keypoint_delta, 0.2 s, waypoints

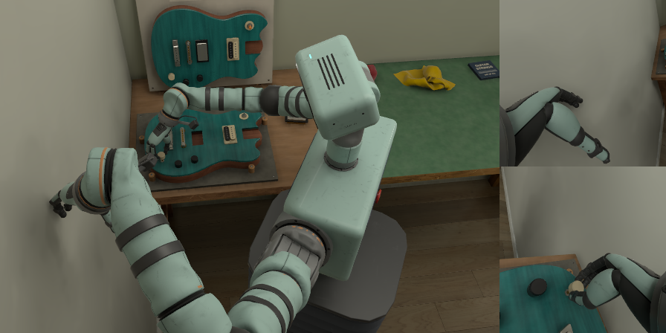R -263 1145 1015, 1 100 1, -79 1 -62, 15, tips 13 24 104, 18 52 106, 4 51 105. L -258 680 456, 0 100 0, 92 0 -39, 81, tips 13 10 103, 18 -89 104, 4 -90 105. Base. Camera 1223, 1 76 65, 100 -2 0

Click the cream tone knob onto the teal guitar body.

R501505501488500490511499508t503521493i499485494m500495498 L500500500500500500500500500m500500500 B500500500
